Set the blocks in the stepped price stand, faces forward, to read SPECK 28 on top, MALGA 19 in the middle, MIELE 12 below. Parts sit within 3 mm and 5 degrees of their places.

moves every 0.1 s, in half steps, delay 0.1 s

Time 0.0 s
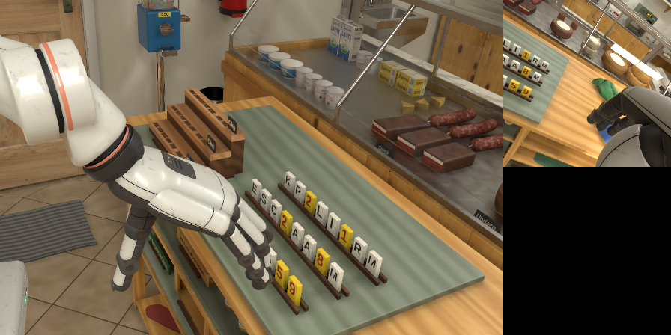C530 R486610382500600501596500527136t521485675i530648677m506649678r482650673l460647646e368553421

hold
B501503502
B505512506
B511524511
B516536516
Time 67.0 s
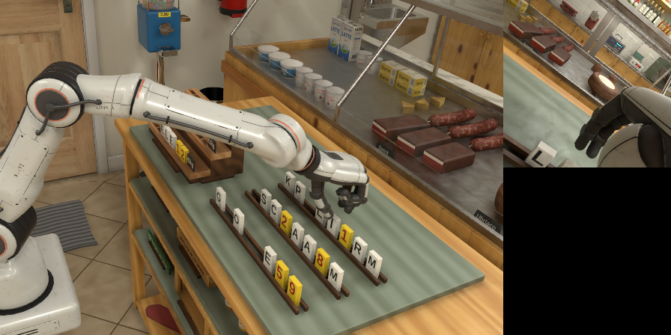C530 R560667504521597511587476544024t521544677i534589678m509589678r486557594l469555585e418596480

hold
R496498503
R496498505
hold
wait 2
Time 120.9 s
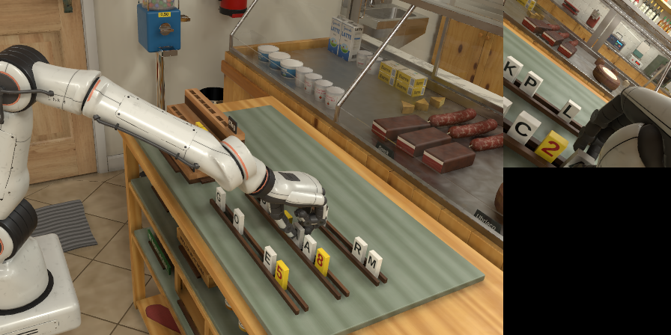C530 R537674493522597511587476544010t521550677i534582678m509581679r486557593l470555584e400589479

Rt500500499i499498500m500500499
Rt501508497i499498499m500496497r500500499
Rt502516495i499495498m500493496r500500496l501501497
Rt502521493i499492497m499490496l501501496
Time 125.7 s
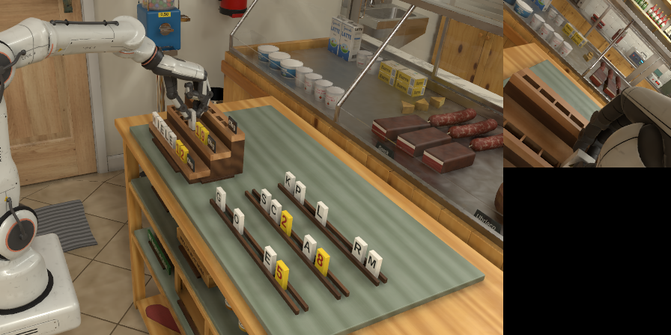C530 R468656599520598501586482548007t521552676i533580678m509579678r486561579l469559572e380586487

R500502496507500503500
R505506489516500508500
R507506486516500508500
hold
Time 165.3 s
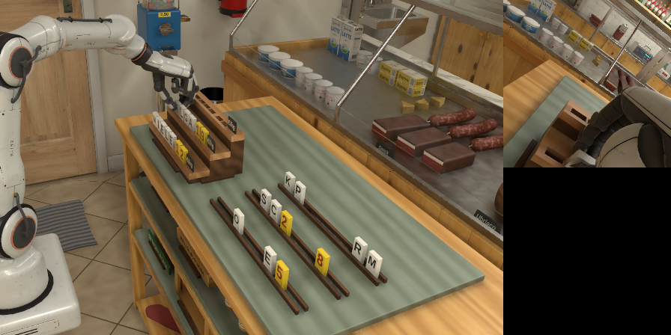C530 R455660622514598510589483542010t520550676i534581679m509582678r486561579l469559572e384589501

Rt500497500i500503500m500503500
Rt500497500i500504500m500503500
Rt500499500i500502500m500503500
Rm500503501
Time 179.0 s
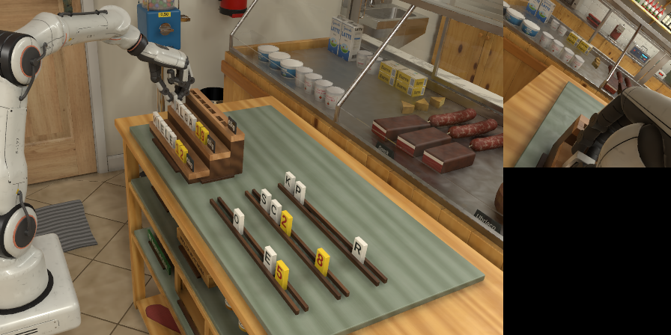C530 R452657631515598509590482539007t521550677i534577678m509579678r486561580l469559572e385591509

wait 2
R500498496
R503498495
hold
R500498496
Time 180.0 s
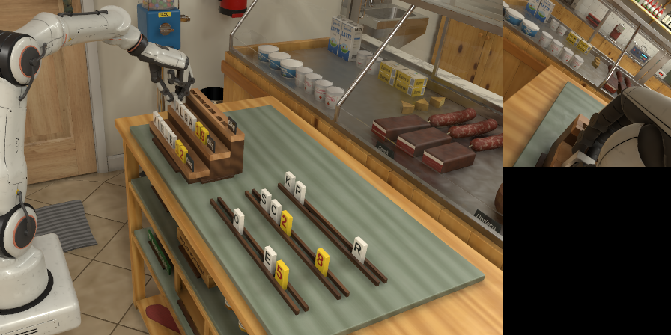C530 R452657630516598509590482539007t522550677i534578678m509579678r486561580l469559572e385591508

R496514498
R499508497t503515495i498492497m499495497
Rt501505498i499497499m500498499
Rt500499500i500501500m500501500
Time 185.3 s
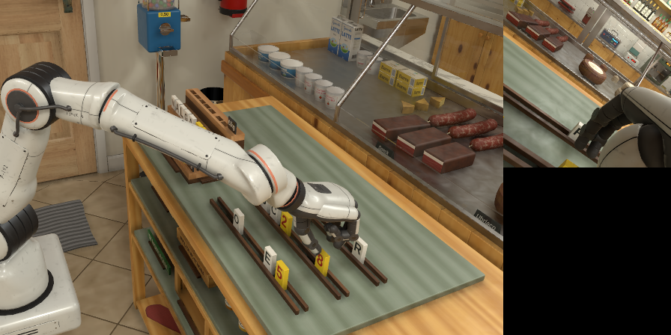C530 R549666471521597511586476545024t521544677i534589678m509589678r486557594l469556585e412594472

hold
hold
hold
R496498503
R496498505
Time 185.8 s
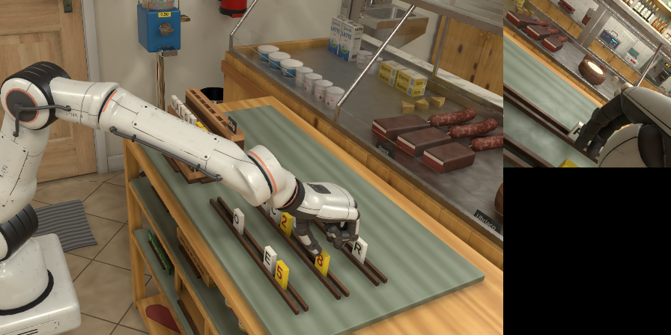C530 R549666471521597511586476544024t521544677i534589678m509589678r486557594l469556585e411594472

hold
hold
hold
R498508499
R498520499
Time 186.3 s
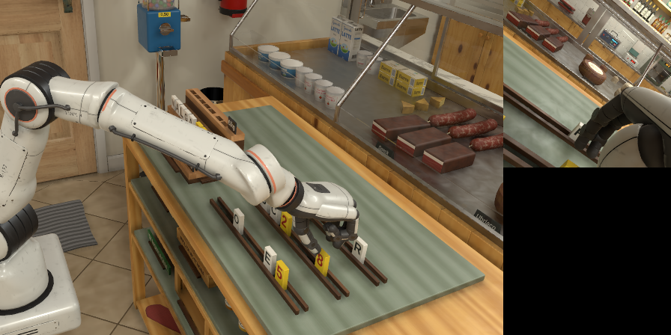C530 R549666471521597511586476544024t521544676i534589678m509589678r486557594l469556585e411594472

R499528502
R499526502t500502500i500496500m500496500
R497522501t500505500i500494500m500494500
R498516499i500494499m500494499
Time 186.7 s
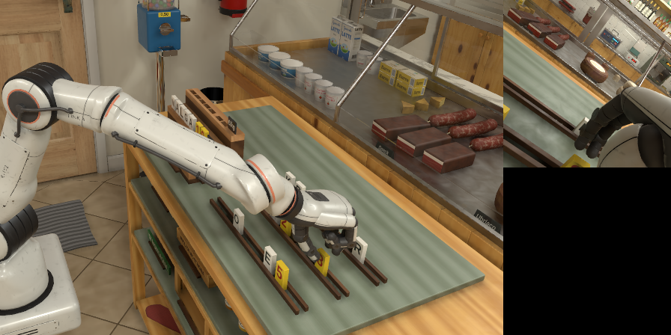C530 R549673471521597511586476544018t521546677i534586678m509586679r486557594l469556585e413594472

Rt500504500i500494499m500494499
R497500501t500504500i500495500m500494500
Rt500504500
Rt500503499i499500500m500499499
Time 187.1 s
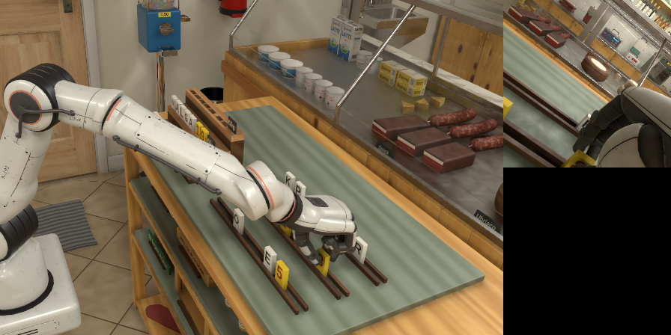C530 R549674471521597511586476544010t521549677i534580678m509580678r486557594l469556585e413594472

Rt501510497i499497498m500497497r500500497l501500497
Rt502516494i498494497m499493496r500500496l501501496
Rt502518494i498492497m499492496r500500496
R498494499i498491497m499491496r500500496l501501496
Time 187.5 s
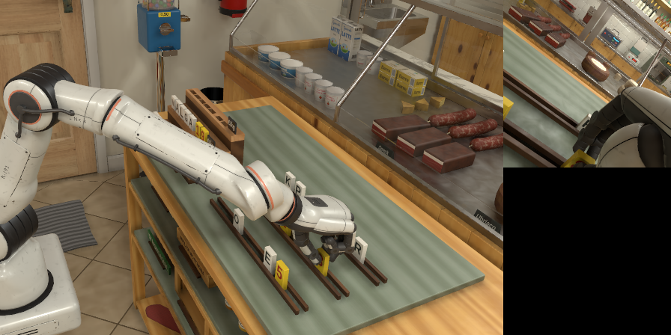C530 R549674471521597511586476544007t521551676i533580678m509580677r486557590l470556581e413594472

R498476499r500500496
R496454503r500501496l501501497
R491428514r500501496l500501497
R484410528
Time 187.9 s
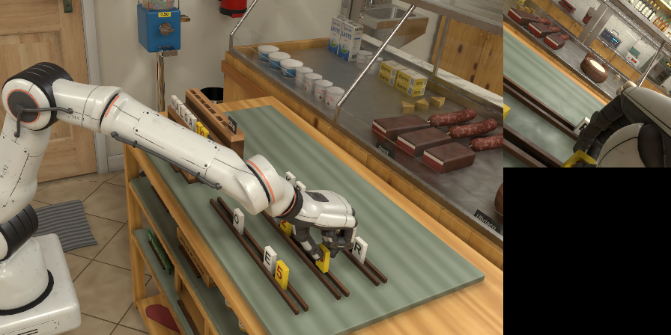C530 R548668472521597511586476544007t521551676i533580677m509579677r486558586l470557577e410593473

R473412547r500501496l500501497
R464422567
R457434581r499501497l500501497
R454446589497500501500
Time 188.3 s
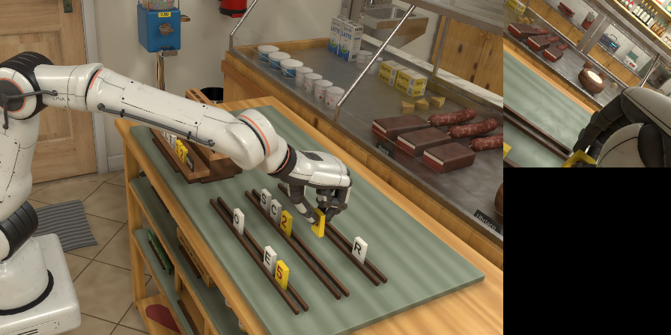C530 R541648486522597511586476544007t521551676i533580677m509579677r486559581l469559574e400589478

R451452590t501517495r499502498
R450454591497500501500
R453454590
R453456590497500501500
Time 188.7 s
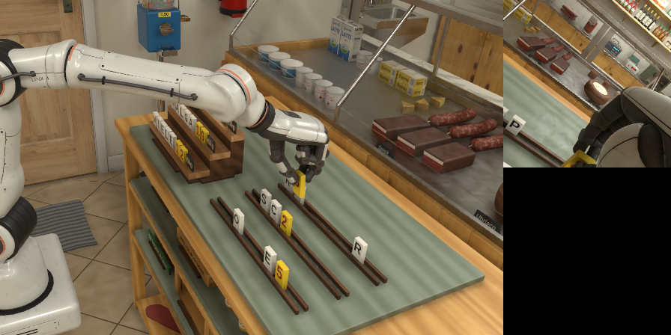C530 R531639506522597508587477544007t521551676i533579677m509579677r485560580l469559572e388587482

R452454592
R452454592497500501500
R452454592
R451454590499498502500
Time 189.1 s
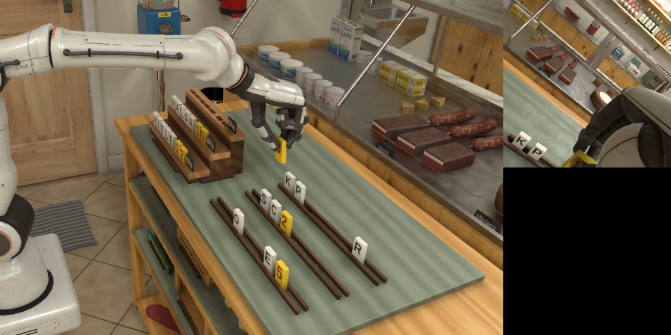C530 R522630523521598506587478544007t521551676i533579677m509579677r485560580l469559572e381586482

R451454590497498501500
R452456592
R452456592499500502500
R453456590497500501500
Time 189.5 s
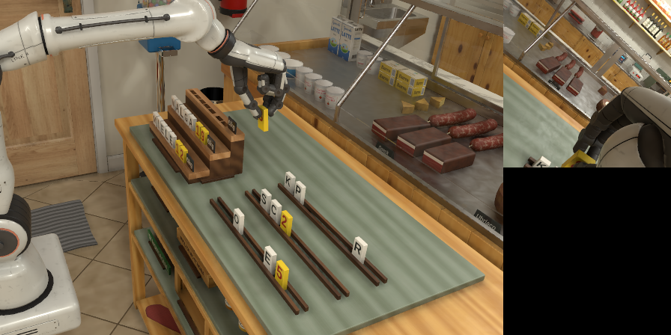C530 R510619546521598504587480545007t521551676i533579677m509579677r485560580l469559572e379586483

R453456590
R452456592499500502500
R452456592499500502500
R452466592497498501500
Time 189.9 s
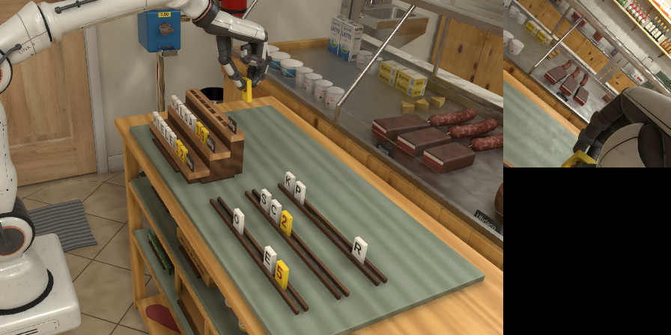C530 R502611564521598501588481544007t521551676i533579677m509579677r485560580l469559572e383587487

R455500585497498501500
R459538578
R469574556
R479596534
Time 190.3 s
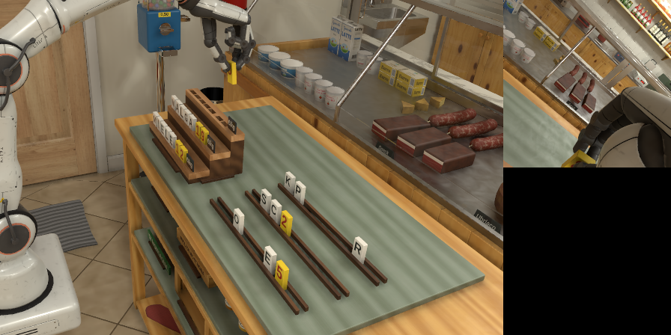C530 R492617583520598499587482545007t521551676i533579677m509579677r485560580l469559572e385587491

R490604515
R496600505
R498580499
R499556497
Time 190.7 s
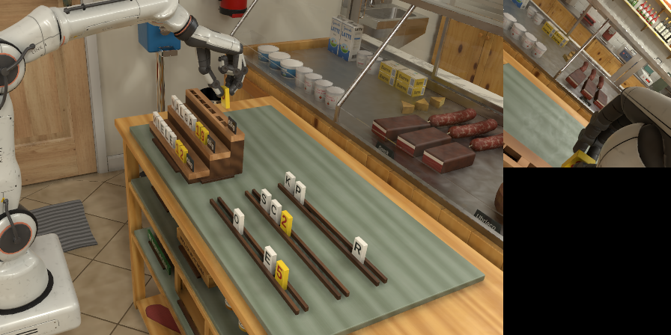C530 R491636586520598500587482545007t521551676i533579677m509579677r485560580l469559572e383587489

R499526497
R499506497500500500500
hold
Ri499493497m500493497r500501499
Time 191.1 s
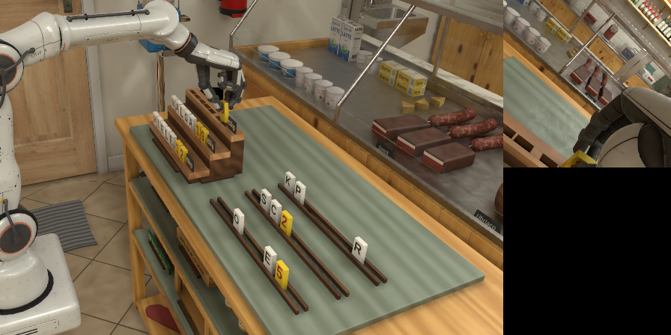C530 R491641586520598500587482545007t521551676i533579677m509579677r485560580l469559572e383587489

hold
hold
R501498494
hold
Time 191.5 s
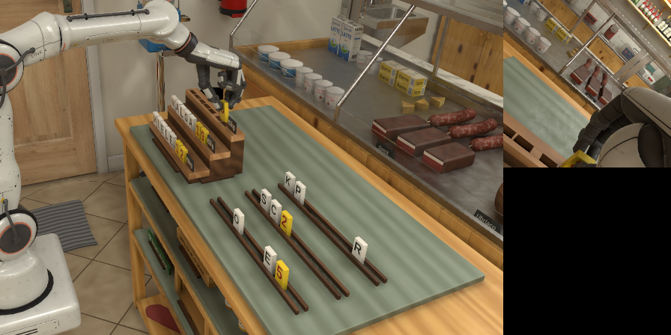C530 R491641586520598500587482545007t521551676i533579677m509579677r486561579l469559572e383587489

hold
hold
R502502496497502501500
R502504496496502503500
R501506498
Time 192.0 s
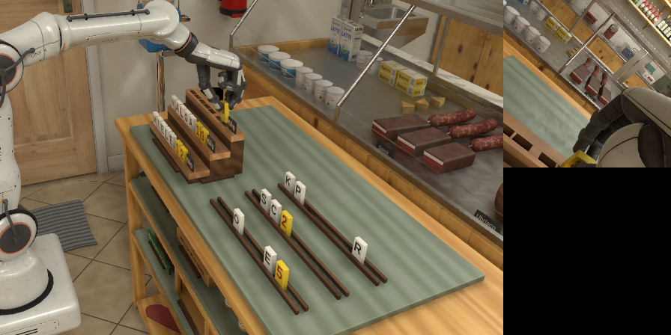C530 R491642585519598499588483545007t521551676i533579677m509579677r486561579l469559572e384587489

R501506498
R501508498
R499508497
R498506499
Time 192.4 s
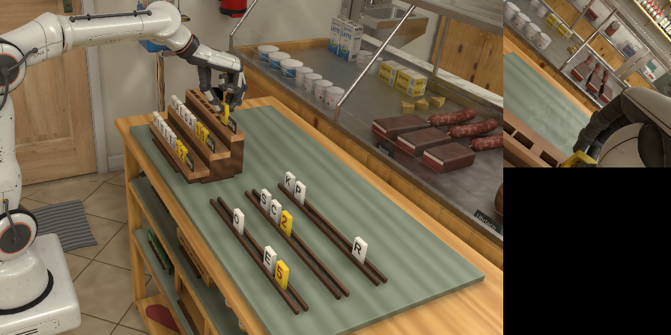C530 R491644585519598498588484545007t521551676i533579677m509579677r486561579l469559572e384587490

R498502499504500502500
R502504492511500505500
R507506486518500509500
hold
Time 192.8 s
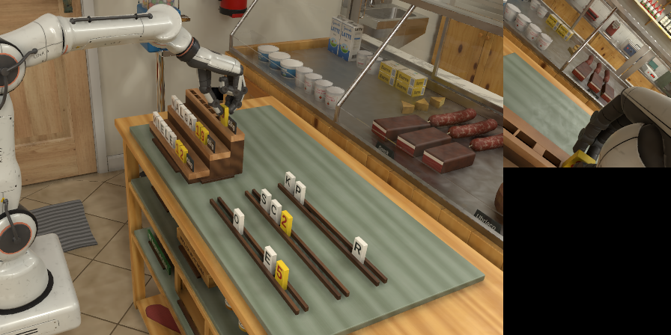C530 R491645585516599503588484544007t521551676i533579677m509579677r486561579l469559572e383587488

R501500494505500503500
hold
hold
R499504497501500498500
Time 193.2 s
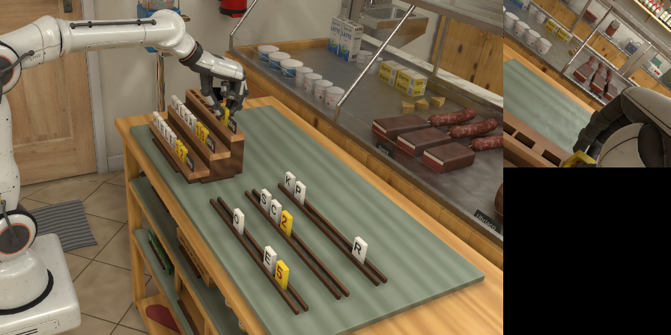C530 R492646584514599507589484544007t521551676i533579677m509579677r486561579l469559572e383587487

R497512496
R497512496
R499506497t500513496i499495499m499494498
R499502497t500504499i500498500m500498500
